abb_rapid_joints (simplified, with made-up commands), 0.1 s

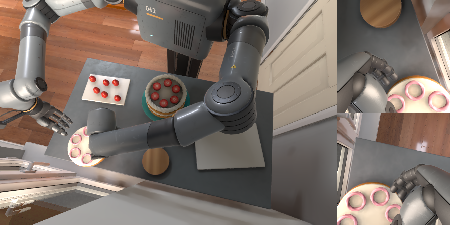R joints 37 71 -36 108 84 -85 145, 571 -265 959, 21 71 -67, -19 -64 -74, 64, tips 17 6 124, 27 87 124, 6 87 124, -16 87 121. L joints 100 31 -104 79 -70 54 1, 551 -103 946, 37 -64 -67, 33 -58 74, 64, tips 17 -6 124, 27 -87 125, 6 -87 124, -16 -87 121. Torso joints 672. Base. Camera 541 178 1614, -30 -13 -95, -41 91 0
T_ROB_R: MoveAbsJ [36.8,70.6,-35.7,107.7,84.4,-85.5,145.1], v10, fine, tool0;
T_ROB_R: g_MoveTo 63.7;
T_ROB_R: Set_thumb [16.6,6.4,123.7];
T_ROB_R: Set_index [27.2,86.6,124.2];
T_ROB_R: Set_middle [5.6,86.7,124.3];
T_ROB_R: Set_ring [-16.2,87.0,120.9];
T_ROB_L: MoveAbsJ [99.6,30.7,-104.2,78.9,-70.1,54.1,0.6], v10, fine, tool0;
T_ROB_L: g_MoveTo 64.2;
T_ROB_L: Set_thumb [16.8,-6.4,123.7];
T_ROB_L: Set_index [27.2,-86.8,124.9];
T_ROB_L: Set_middle [5.6,-87.3,124.4];
T_ROB_L: Set_ring [-16.2,-87.5,121.2];
Set_torso [671.8];
Set_base [0.0,0.0,0.0];

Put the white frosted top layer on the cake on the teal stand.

T_ROB_R: MoveAbsJ [35.4,72.1,-34.7,108.6,85.0,-84.9,145.0], v60, fine, tool0;
T_ROB_R: g_MoveTo 63.9;
T_ROB_R: Set_thumb [16.6,6.0,123.7];
T_ROB_R: Set_index [27.6,86.7,124.2];
T_ROB_R: Set_middle [5.6,86.6,124.3];
T_ROB_R: Set_ring [-16.6,87.2,120.9];
T_ROB_L: MoveAbsJ [99.6,29.5,-103.9,78.2,-69.9,54.4,0.2], v50, fine, tool0;
T_ROB_L: g_MoveTo 64.5;
T_ROB_L: Set_thumb [17.0,-5.9,123.6];
T_ROB_L: Set_index [27.1,-86.9,124.9];
T_ROB_L: Set_middle [5.6,-87.7,124.4];
T_ROB_L: Set_ring [-16.7,-88.0,121.1];
Set_base [1.1,0.0,0.5];
